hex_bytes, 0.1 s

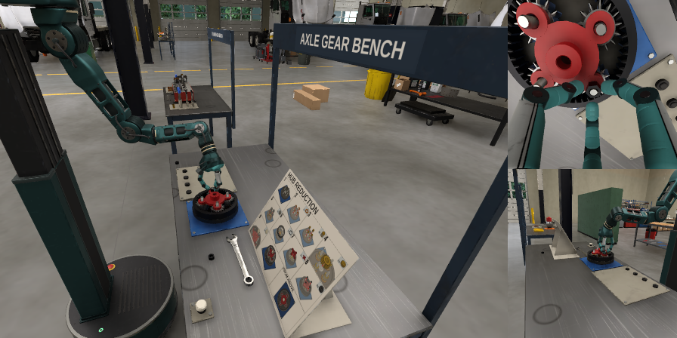R -162 610 942, 0 100 1, -62 -1 79, 27, tips 0 -22 153, 19 11 153, -19 11 153. Base. Camera 708, 1 49 87, 100 -2 0

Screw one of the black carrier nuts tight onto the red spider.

80780080B7F780858ED1D800800800800800800800800800800800800
